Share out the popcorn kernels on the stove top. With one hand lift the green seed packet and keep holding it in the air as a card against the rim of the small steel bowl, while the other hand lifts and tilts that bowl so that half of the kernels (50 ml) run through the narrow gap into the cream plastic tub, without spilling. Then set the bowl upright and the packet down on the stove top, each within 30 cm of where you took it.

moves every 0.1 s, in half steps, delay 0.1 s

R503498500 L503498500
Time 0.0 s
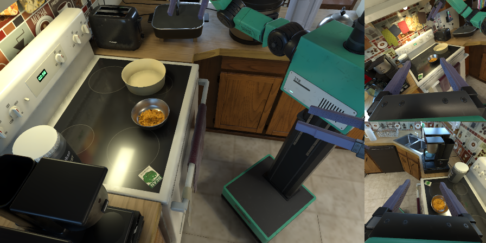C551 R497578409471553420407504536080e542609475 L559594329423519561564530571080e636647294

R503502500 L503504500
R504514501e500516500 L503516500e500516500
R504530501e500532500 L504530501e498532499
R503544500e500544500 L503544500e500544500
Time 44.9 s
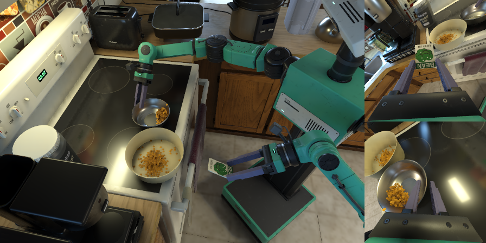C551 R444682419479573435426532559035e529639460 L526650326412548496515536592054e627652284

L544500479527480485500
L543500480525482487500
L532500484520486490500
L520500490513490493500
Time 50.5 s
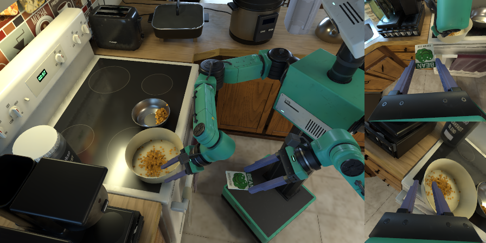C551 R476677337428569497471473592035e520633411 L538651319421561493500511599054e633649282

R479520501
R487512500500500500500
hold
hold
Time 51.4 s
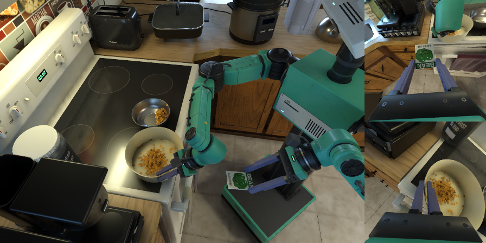C551 R471682337428569498471473592008e520635411 L538651319421561493500511599054e633649282

hold
hold
hold
hold
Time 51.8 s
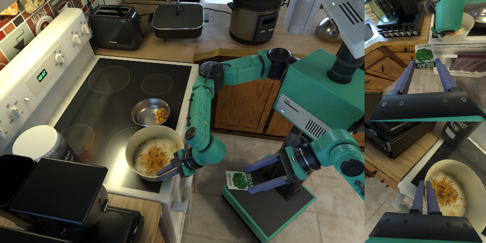C551 R471681337428569498471473592007e520635411 L538651319421561494500511599054e633649282

R502484501500500500500
R503468502
R502446504
R501430508
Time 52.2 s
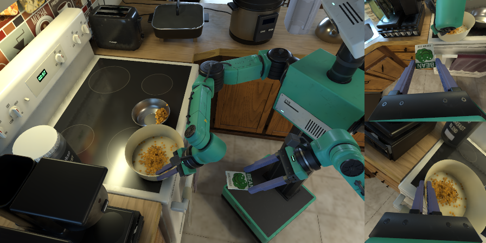C551 R471678337428569497471473592007e520634411 L538651319421561494500511599054e633649282

R496424522500504500500
R488430541500508500500
R478448564500510503500
R471466584500514503500
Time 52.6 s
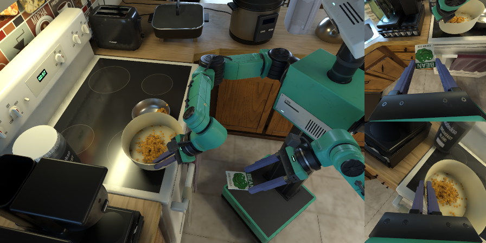C551 R470665340428570499473474593007e519628414 L538651319421561494500511599054e633649282

R466482597500516500500
R464492603500518500500
R464498606500518500500
R465498604500518500500
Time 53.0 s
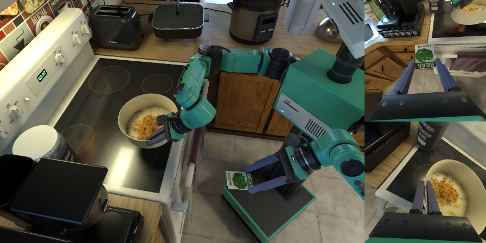C551 R462659361428569506484474595007e519627428 L538651319421561494500511599054e633649282

R466498603500518500500
R465498604500518500500 L499500502
R465498604500518500500e515496552 L487506507
R464496603500518500500 L471512515501502498500
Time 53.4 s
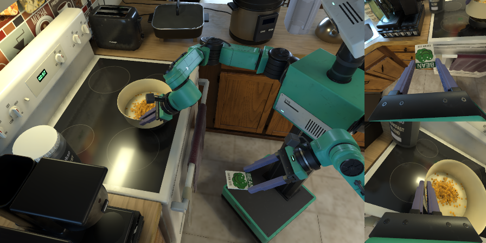C551 R454659384429569515496475597007e521628442 L538651320421561494500511599054e633650282

R464496603502518501500 L444522527504506498500
R466498603502518501500 L422532536504508498500
R465498604500518500500 L411538543504510498500
R465496604500518500500 L407538545503510500500
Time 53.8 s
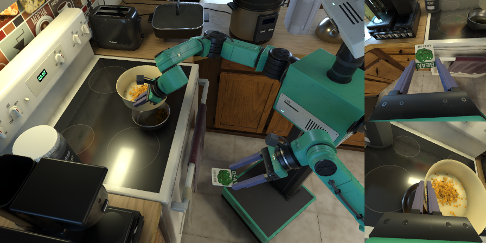C551 R447659403431569523508476597007e525628453 L529655324422563497503509600054e621653285

R466496603500518500500 L409536543503510500500
R468496601499516502500 L409538543504510498500
R469496602500516503500 L409538543504510498500
R469496602502518501500 L409538543504510501500
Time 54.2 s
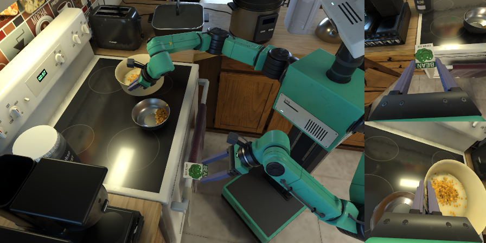C551 R438659426435570531520477595007e528629459 L508664333424565504511506599054e605656294

R468504597500518500500 L410538542504508501500
R472516589500516500500 L408538541504508501500
R477532576502514501500 L408536541503510500500
R482548559502510501500 L411538540504510498500
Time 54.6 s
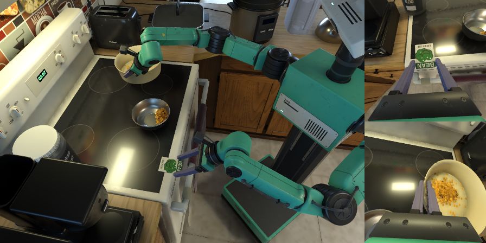C551 R430661450440570539533478592007e529630461 L485674344426566512518503598054e591656306

R492558537502506501500 L428542535504508501500
R501560516 L448546525503504502500
R504552501 L474546510
R505542496 L494542501
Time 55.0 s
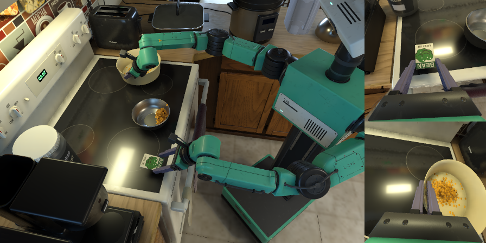C551 R426674459441569542538478590007e530633461 L468684352428567518525500597054e581652322

R506526495 L502530497
R505512496501500498529 L504518498500502500526
hold
R504498501
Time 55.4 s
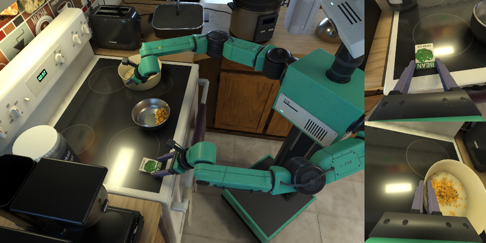C551 R427681459442570542538478590007e529634461 L466692352428567518525500597054e581654324

hold
hold
hold
hold
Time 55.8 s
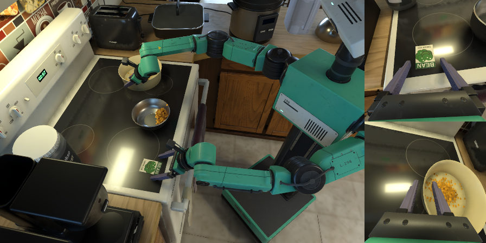C551 R427681459442570542538478590036e529634461 L466692352428567519525500597080e581654324

hold
R507496498 L504496501
hold
L506496499
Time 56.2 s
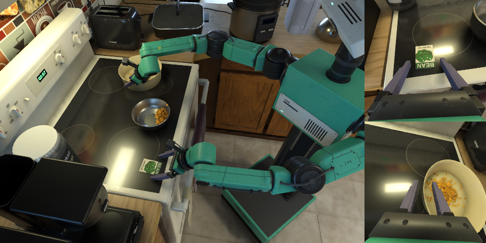C551 R427681459442570542538477590036e529634461 L466692352428567519525500597080e581654324

hold
hold
R506490495 L508490499
R513480493 L515480497
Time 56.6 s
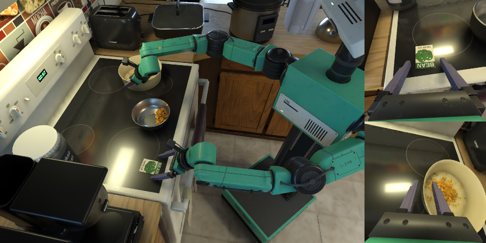C551 R427681459442570542538477590036e529634461 L467691352428567519525500597080e581654324

R520464487 L525466494
R525448484 L530452493
R527434485 L532438492
R523426487 L528426494
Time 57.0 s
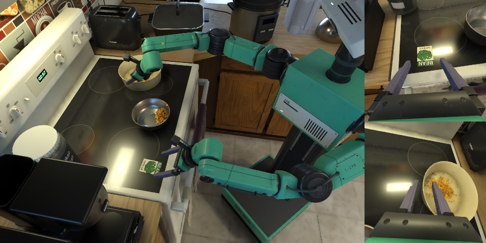C551 R431672456442570542538478590036e531633463 L471683351428567518525500597080e583654319

R519420489500502500500 L522420497
R515420491e493480490 L517418498
R509434495e493482490 L512436497
R508456496e496486492 L510458497
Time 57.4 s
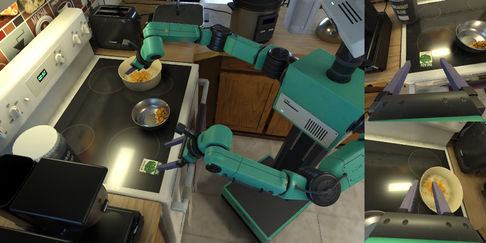C551 R434656454442570542538478590036e531630463 L475667350428567519525500597080e583649314

R505478496 L506480499
L503490500
hold
hold
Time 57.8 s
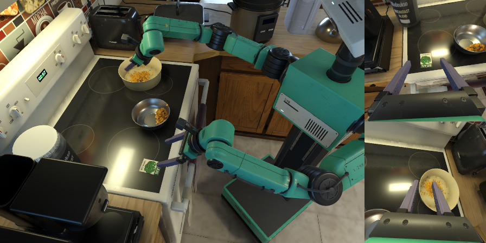C551 R434652453442570542538478590036e531628463 L476663350428567519525500597080e583646314

hold
hold
hold
hold
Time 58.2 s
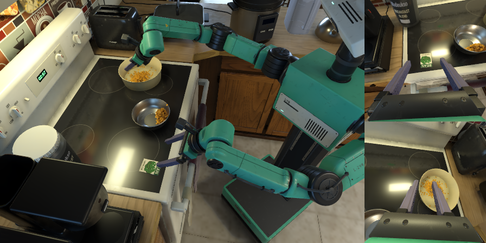C551 R434652453442570542538478590036e531628463 L476663350428567519525500597080e583646314

hold
hold
hold
hold
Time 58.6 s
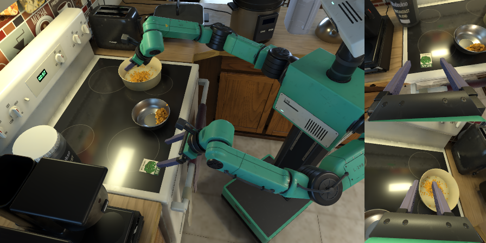C551 R434652453442570542538478590036e531628463 L476663350428567519525500597080e583646314

done
